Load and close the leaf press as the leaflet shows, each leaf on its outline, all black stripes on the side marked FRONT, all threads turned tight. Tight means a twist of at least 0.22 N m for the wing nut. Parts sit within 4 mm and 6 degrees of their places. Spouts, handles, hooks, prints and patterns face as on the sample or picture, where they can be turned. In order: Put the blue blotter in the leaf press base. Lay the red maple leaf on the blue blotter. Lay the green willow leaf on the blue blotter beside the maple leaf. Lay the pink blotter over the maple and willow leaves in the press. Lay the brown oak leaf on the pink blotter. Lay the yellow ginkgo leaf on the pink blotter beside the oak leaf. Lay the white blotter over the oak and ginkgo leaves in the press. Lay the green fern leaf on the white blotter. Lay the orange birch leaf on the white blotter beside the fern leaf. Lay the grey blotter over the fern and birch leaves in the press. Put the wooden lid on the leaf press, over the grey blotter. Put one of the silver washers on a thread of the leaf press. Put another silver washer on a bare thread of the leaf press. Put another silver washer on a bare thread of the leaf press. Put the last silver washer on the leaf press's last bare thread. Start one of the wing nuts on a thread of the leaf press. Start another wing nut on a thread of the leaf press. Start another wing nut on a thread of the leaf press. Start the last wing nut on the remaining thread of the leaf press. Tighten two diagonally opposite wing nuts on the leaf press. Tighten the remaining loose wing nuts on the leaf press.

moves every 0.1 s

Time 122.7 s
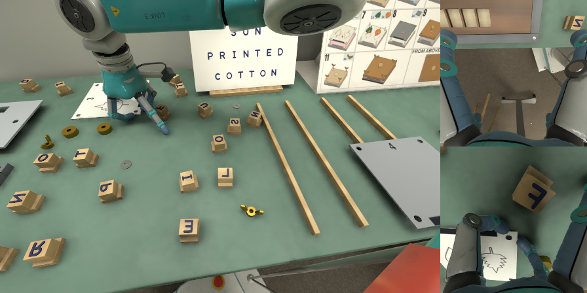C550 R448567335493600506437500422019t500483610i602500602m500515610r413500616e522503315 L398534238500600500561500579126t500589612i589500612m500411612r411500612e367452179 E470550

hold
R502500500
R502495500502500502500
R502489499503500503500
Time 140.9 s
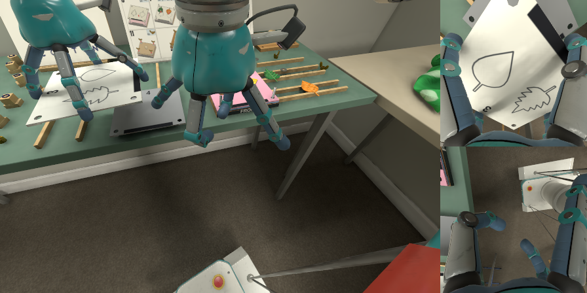C550 R496541298500600500460500408033t500477612i592500612m500523611r404500608e558499331 L444541322500600500595500532126t500584616i585500616m500415616r415500616e409469257 E470550

B540477444
B540475442
L501499500 B540472442
R501499500 B539470445
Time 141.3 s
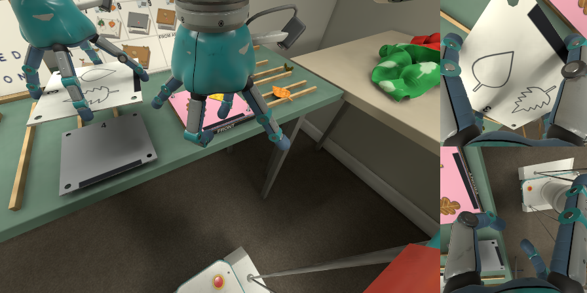C550 R496541298500600500460500408033t500477612i592500612m500523611r404500608e558499331 L445541322500600500595500532126t500584616i585500616m500415616r415500616e409469257 E470550

B537468448
B535466453
B532464460
R500499500 B529462467
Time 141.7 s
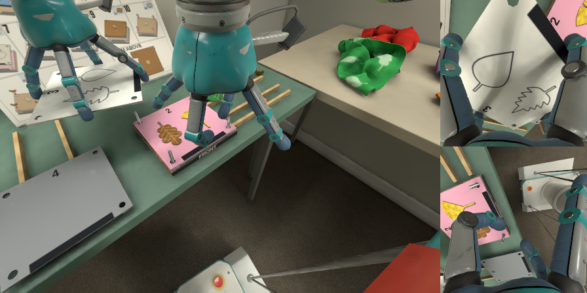C550 R496541298500600500460500408033t500477612i592500612m500523611r404500608e559499331 L445541322500600500595500532126t500584616i585500616m500415616r415500616e409469258 E470550

B526460474
B523458483
B519457493
B515456503
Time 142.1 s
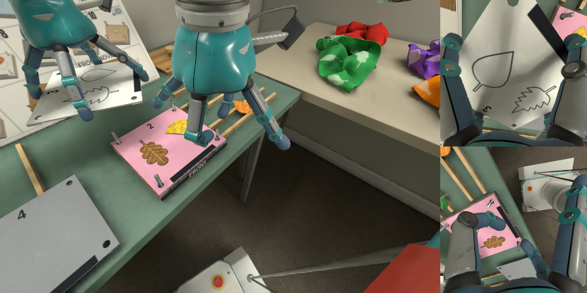C550 R496541298500600500460500408033t500477612i592500612m500523611r404500608e560499331 L445541322500600500595500532126t500584616i585500616m500415616r415500616e409469260 E470550

L500497498 B510455513
hold
L499498498501499500500
hold
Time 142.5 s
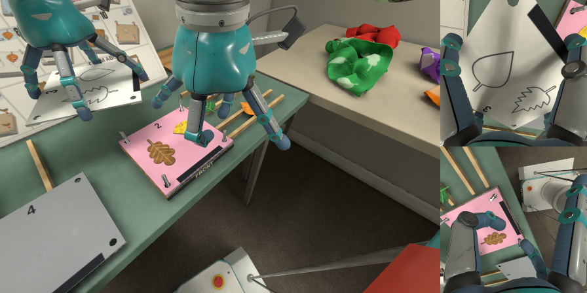C550 R496541298500600500460500408033t500477612i592500612m500523611r404500608e560499331 L444541322500600500595499533126t500584616i585500616m500415616r415500616e408469261 E470550

L502499500
hold
Lt500499501i497500502m500504502
hold
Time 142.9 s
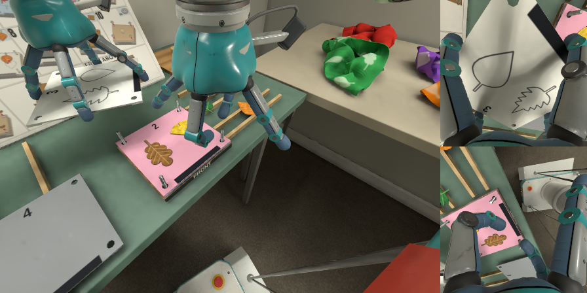C550 R496541298500600500460500408033t500477612i592500612m500523611r404500608e560499331 L444541322500600500594500533126t500584616i584500616m500416616r415500616e408469261 E470550

hold
hold
R501489500t500504500m500498500e499488506 B500500500
R504478501t500506500m500495500e499476511 L501499499
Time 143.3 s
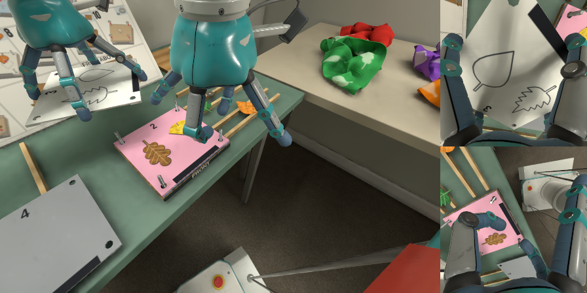C550 R497538298500600500460500409031t500478612i592500612m500522611r404500608e559497333 L445541322501600500594499533126t500585616i584500616m500416616r415500615e408469260 E470550

R516470505500498500500e512473512 L508497496500504500500
R523467512500495500500t500505500m500495500e523467512 L504499495500507500500
R535477522500494500500t500504500m500495500e545464509 L509501493500512500500
R548488525500494500500t500504500m500495500e562470500 L518500491500517500500
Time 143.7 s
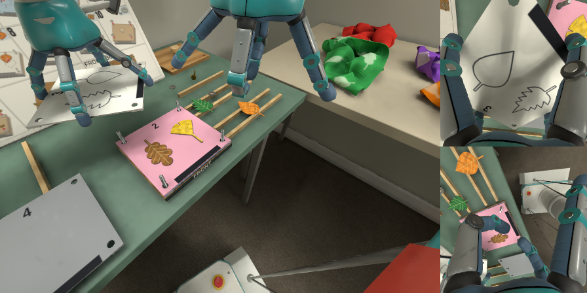C550 R509527305500600501466500406019t500485612i592500612m500517611r404500608e571483337 L448541320500600500598500520126t500585616i584500616m500416616r415500615e409469261 E470550

R557495525499493500500t500501498i503500497m500496498r501500501e571475489 L528499490500524500500
R557498527499493500500t500501500i504500496m500498500r499500500e573480479 L532500489500528500500
R555499528500493499500 L533502488500531500500t500497501i498501501m500502501r502501501
R553501526501493499500 L535502486500533500500
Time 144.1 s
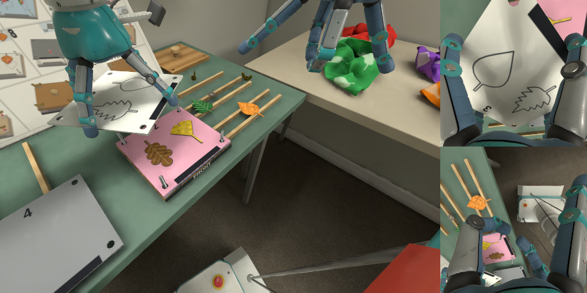C550 R533527318500600500476500403015t500486611i592500612m500514611r404500608e602473330 L461542315500600500597500477126t500584616i584500616m500416616r415500615e413469263 E470550

R545507521500494500500 L535502485500534500500
R534513516500495500500 L533503486500532500500
R519515510 L527511488500527500500
R507514504 L521518490500521500500
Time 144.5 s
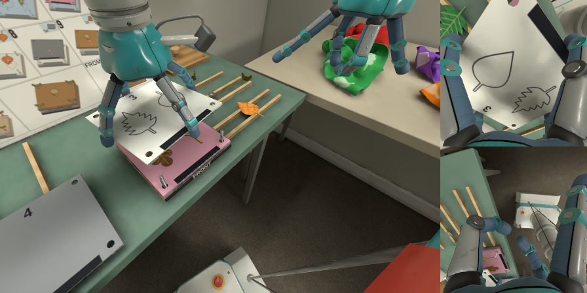C550 R545533324500600500482500402015t500486612i592500612m500514611r405500609e616465320 L474546310500600500578500437126t500584616i584500616m500416616r415500615e419471266 E470550

R501508501 L512520494500512500500
L505518498
L501512499
L500506499500500500500
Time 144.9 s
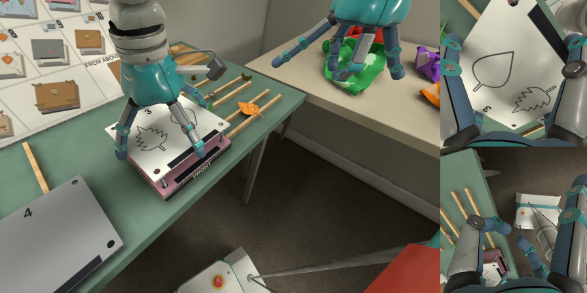C550 R545535324500600500481500402015t500486612i592500612m500514611r405500609e616466320 L476553309500600500573500432126t500584616i584500616m500416616r415500615e423476266 E470550

L500502499
L501500500
L501499500i498501501m500504502r502501501
hold
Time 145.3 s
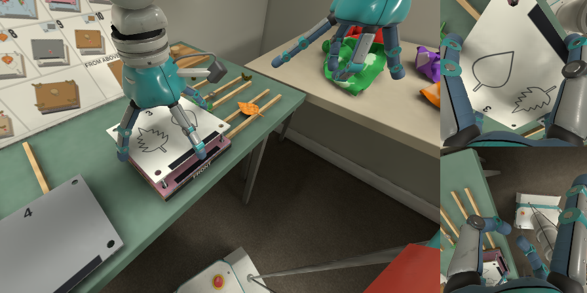C550 R545535324500600500481500402015t500486612i592500612m500514611r405500609e616466320 L476554309500600499573500432126t500584616i584500616m500416616r415500615e423476266 E470550

L500499499
hold
hold
L501498499
L502498499501501500500
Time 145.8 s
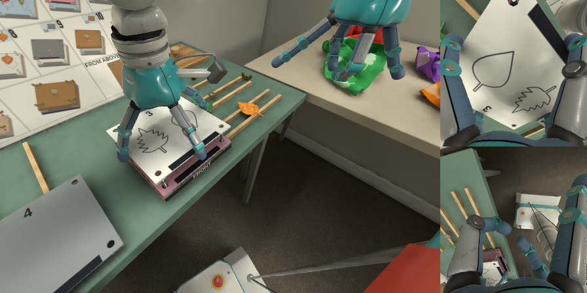C550 R545535324500600500481500402015t500486612i592500612m500514611r405500609e616466320 L477554309500600500573500431126t500584616i584500616m500416616r415500615e423476266 E470550

hold
L500499499500500500500
L500501499
L500504499
